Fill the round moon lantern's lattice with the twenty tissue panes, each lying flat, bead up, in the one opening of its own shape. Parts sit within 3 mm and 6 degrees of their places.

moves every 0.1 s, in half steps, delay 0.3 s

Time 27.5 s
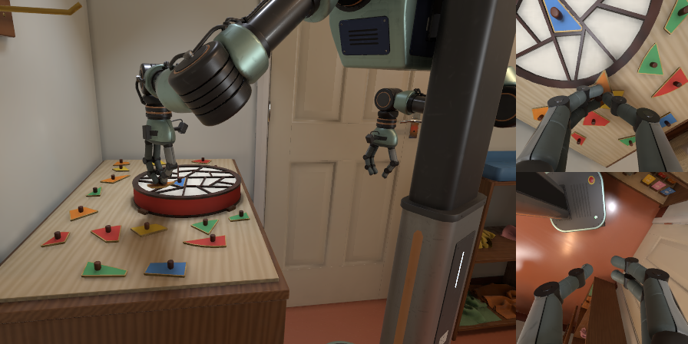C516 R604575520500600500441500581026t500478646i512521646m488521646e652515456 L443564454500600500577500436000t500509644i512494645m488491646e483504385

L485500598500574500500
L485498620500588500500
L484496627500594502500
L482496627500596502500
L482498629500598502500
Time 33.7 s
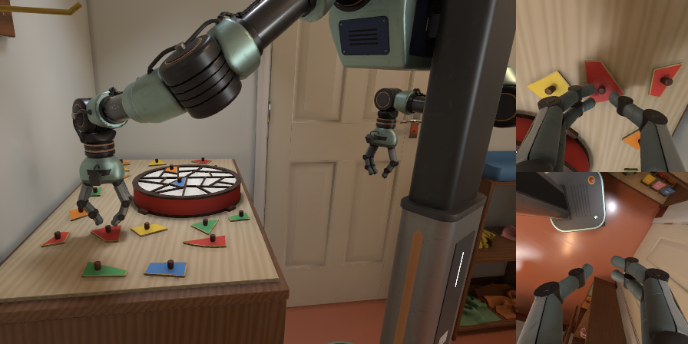C516 R604575520500600500441500581026t500478646i512521646m488521646e652515456 L418584432500600500402500483016t500518645i512484646m488484647e480503388

Lt500499500i500501500m500501500
Lt500496499i500503499m500504499
Lt500499500i500501500m500501500
Lt500496499i500503499m500503499
Lm500502499
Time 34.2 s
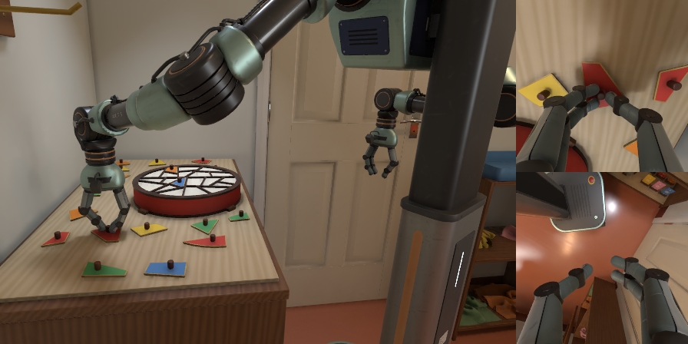C516 R604575520500600500441500581026t500478646i512521646m488521646e652515456 L418586431500600500402500483007t500513645i512488646m488489647e480505389

L502488500t500498499
L504472502500496500500
L511446509500480500500
L522428516500460500500
L533426524500438500500i500503499
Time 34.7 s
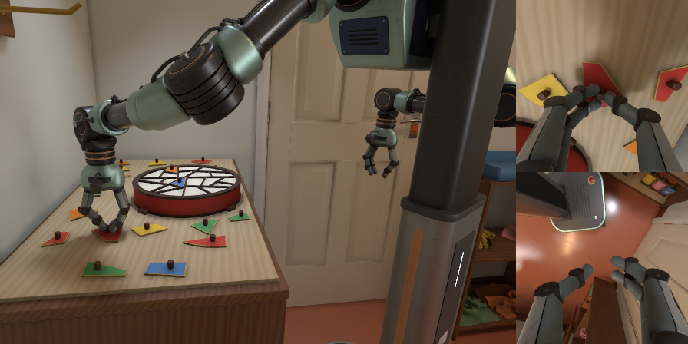C516 R604575520500600500441500581026t500478646i512521646m488521646e652515456 L418585432500600500402500482003t500511645i512488646m488493646e480503387

L544434531500422500500t500497499i500504499m500501500
L548452537500410500500m500502500
L549470539500404500500t500496499i500505499
L551484541502398500500i500505498m500502499
L553492542502396500500t500496499i500505498m500502499
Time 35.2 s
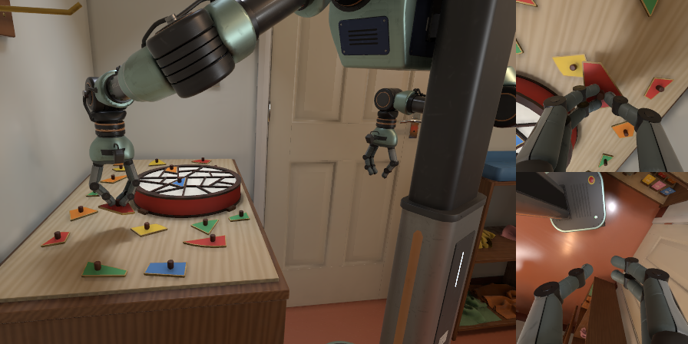C516 R604575520500600500441500581026t500478646i512521646m488521646e652515457 L425569437500600500421500439003t500511645i512489646m488493645e476491379

L555496542500394500500m500503499
L555498544500390500500
L555498546500390500500m500501500
L557498546500388498500t500498499i500503499
L557498546500390500500t500499500i500502500m500499501
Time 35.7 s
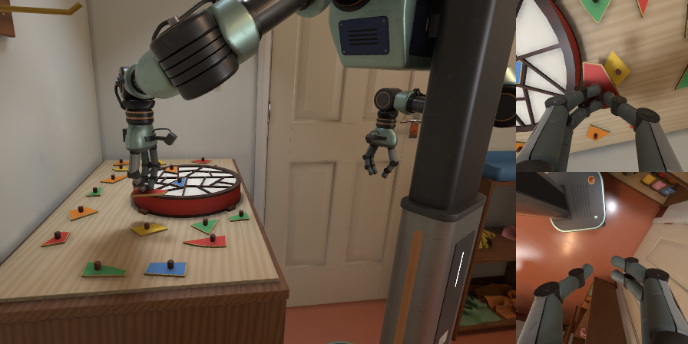C516 R604575520500600500441500581026t500478646i512521646m488521646e652515456 L438566447499600500499500400000t500509645i512490646m488495645e480498381

L555498544500390500500m500498501
L555498544500390500500t500501500i500502500
L555498542500390500500
L551498539500404500500t500499500
L540498530500424500500t500499500
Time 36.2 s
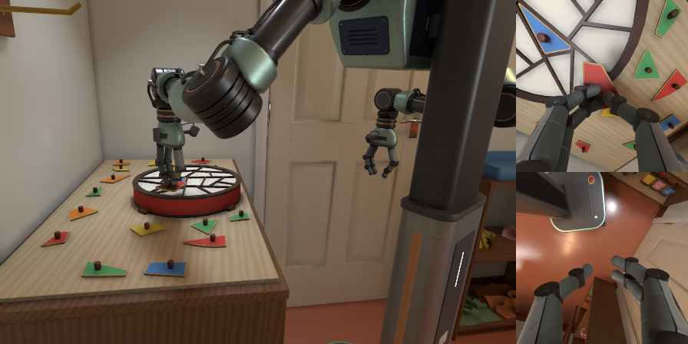C516 R604575520500600500441500581026t500478646i512521646m488521646e652515456 L452566459500600500582500443000t500510645i512490647m488495646e491514390

L524498519500450500500i500501500
L511500509500476500500
L504500504500492500500
L502498500
hold
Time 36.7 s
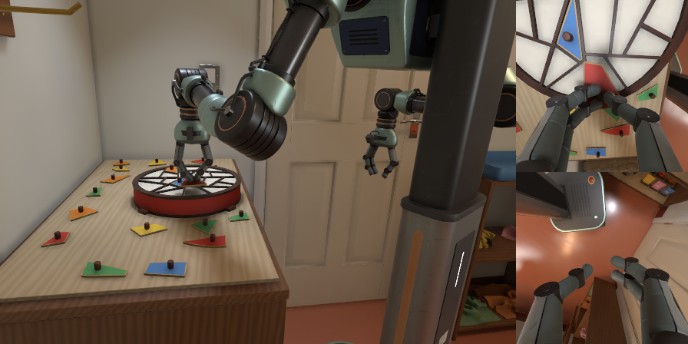C516 R604575520500600500441500581026t500478646i512521646m488521646e652515456 L461566467500600500600500506001t500510645i512490647m488494646e499522399

L502498500
hold
L502504502500498500500
L505514506500494500500
L505522508500492500500
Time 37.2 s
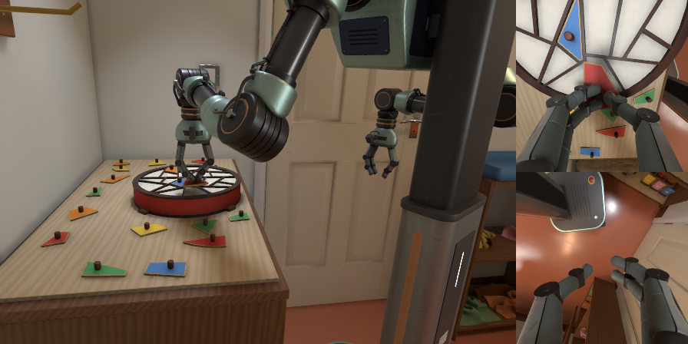C516 R604575520500600500441500581026t500478646i512521646m488521646e652515456 L462566467500600500600500508001t500510645i512490647m488494646e499523399

L503526506
L502526502500498502500
L502520500
L502512500
hold
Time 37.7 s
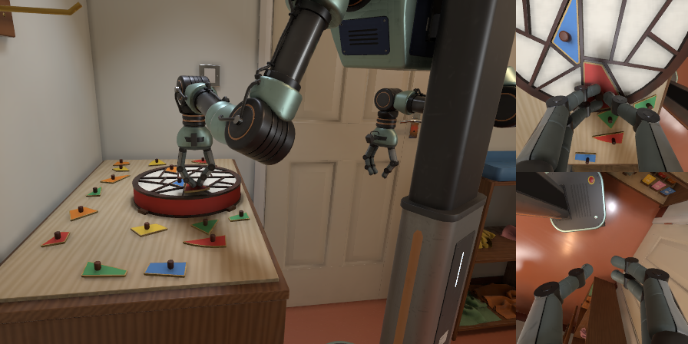C516 R604575520500600500441500581026t500478646i512521646m488521646e652515456 L462572468500600500599500512001t500510645i512490647m488494646e503525401

hold
hold
Lt500501500i500500499m500498500
L502496500t500504501i500496500m500493501
Lt500509500i500492500m500488501
L502494500t500510500i500490500m500488501
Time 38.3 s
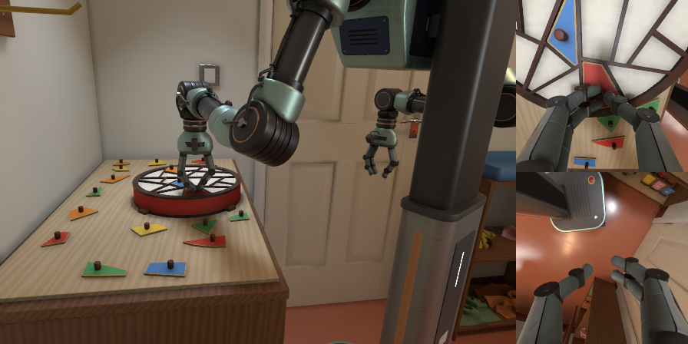C516 R604575520500600500441500581026t500478646i512521646m488521646e652515456 L462573468500600500599500512002t500511645i512490647m488493646e504526402

L500486498500498500500m500491500
L496474496500494500500
L480462486500480500500
L461456472500460500500
L432468451500432500500
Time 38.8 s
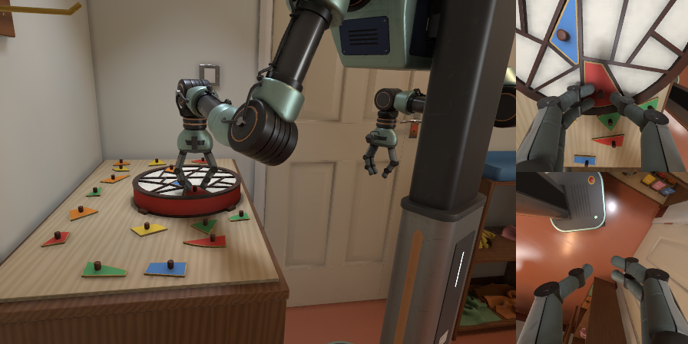C516 R604575520500600500441500581026t500478646i512521646m488521646e652515456 L461570468500600500599500515024t500521646i512480647m488480647e502525401

L410484436500408498500
L395494425500394500500
L391496422500388500500
L389498422500388502500
L389498424500388502500
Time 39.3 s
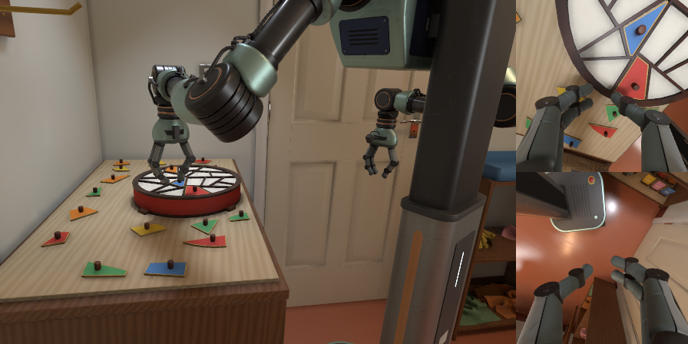C516 R604575520500600500441500581026t500478646i512521646m488521646e652515457 L441565453500600499565500576025t500522646i512479647m488479647e484507387

L393504425500390502500
L395514425500390502500
L400532431500396502500
L411548440500410502500
L424554446498422500500
